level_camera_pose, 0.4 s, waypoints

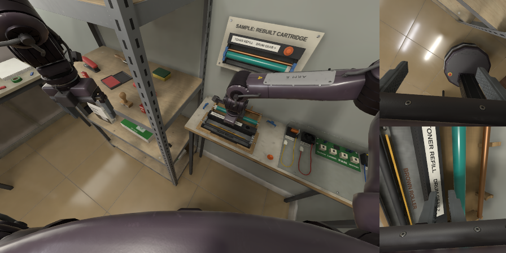R 214 529 447, 24 88 41, 44 -47 77, 17. L -311 338 299, 0 100 0, 100 0 -1, 110. Base. Camera 1451, 0 80 59, 100 0 0
R554632362524588541544453577017 L422584325500600500600500499110 B500500500

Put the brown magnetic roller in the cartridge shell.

R566632383529582550540443571017
